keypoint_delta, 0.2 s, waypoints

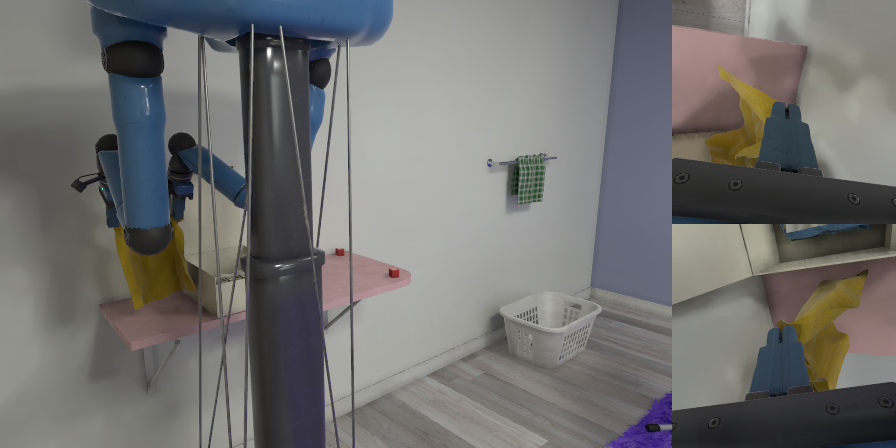R -483 262 1419, -23 92 31, 56 39 -73, 2. L -629 262 1308, -24 92 30, -56 -39 73, 2. Base. Camera 556, 0 21 98, 100 1 0

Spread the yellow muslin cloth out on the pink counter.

R510476504493492510487491518 L503476500492492508486491516 B500500500
